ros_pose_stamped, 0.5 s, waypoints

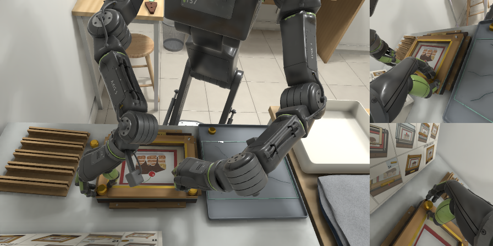R 617 -51 855, 0 1 -100, 59 -81 -1, 26, tips 9 28 123, 27 68 125, 6 69 125, -9 40 59, -21 40 54. L 514 153 858, -1 0 -100, 21 98 0, 14, tips 27 -41 120, 24 -70 125, 6 -70 126, -10 -41 65, -21 -39 58. Base. Camera 828 210 1452, -63 -20 -75, -39 92 9
right_pose: {position: {x: 0.6174, y: -0.0510, z: 0.8550}, orientation: {x: -0.951, y: -0.308, z: -0.002, w: 0.004}}
right_gripper: {position: 0.0259}
right_thumb: {thumb_x: 0.0091, thumb_y: 0.0276, thumb_z: 0.1226}
right_index: {index_x: 0.0270, index_y: 0.0675, index_z: 0.1253}
right_middle: {middle_x: 0.0058, middle_y: 0.0695, middle_z: 0.1247}
right_ring: {ring_x: -0.0093, ring_y: 0.0400, ring_z: 0.0591}
right_little: {little_x: -0.0214, little_y: 0.0402, little_z: 0.0539}
left_pose: {position: {x: 0.5142, y: 0.1533, z: 0.8576}, orientation: {x: -0.108, y: -0.994, z: 0.001, w: 0.003}}
left_gripper: {position: 0.0144}
left_thumb: {thumb_x: 0.0274, thumb_y: -0.0410, thumb_z: 0.1202}
left_index: {index_x: 0.0239, index_y: -0.0704, index_z: 0.1255}
left_middle: {middle_x: 0.0060, middle_y: -0.0704, middle_z: 0.1256}
left_ring: {ring_x: -0.0101, ring_y: -0.0405, ring_z: 0.0646}
left_little: {little_x: -0.0211, little_y: -0.0388, little_z: 0.0584}
base: {forward: 0.0000, left: 0.0000, turn_left: 0.000}

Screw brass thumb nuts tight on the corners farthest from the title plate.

right_pose: {position: {x: 0.6201, y: -0.0509, z: 0.8520}, orientation: {x: -0.948, y: -0.319, z: -0.003, w: 0.003}}
right_gripper: {position: 0.0369}
right_thumb: {thumb_x: 0.0186, thumb_y: 0.0188, thumb_z: 0.1254}
right_index: {index_x: 0.0240, index_y: 0.0706, index_z: 0.1253}
right_middle: {middle_x: 0.0058, middle_y: 0.0705, middle_z: 0.1257}
right_ring: {ring_x: -0.0095, ring_y: 0.0402, ring_z: 0.0651}
right_little: {little_x: -0.0210, little_y: 0.0387, little_z: 0.0580}
left_pose: {position: {x: 0.5217, y: 0.1582, z: 0.8547}, orientation: {x: -0.097, y: -0.995, z: 0.000, w: -0.004}}
left_gripper: {position: 0.0343}
left_thumb: {thumb_x: 0.0149, thumb_y: -0.0219, thumb_z: 0.1244}
left_index: {index_x: 0.0240, index_y: -0.0709, index_z: 0.1255}
left_middle: {middle_x: 0.0060, middle_y: -0.0710, middle_z: 0.1256}
left_ring: {ring_x: -0.0102, ring_y: -0.0406, ring_z: 0.0649}
left_little: {little_x: -0.0212, little_y: -0.0389, little_z: 0.0596}
base: {forward: 0.0002, left: 0.0001, turn_left: 0.000}
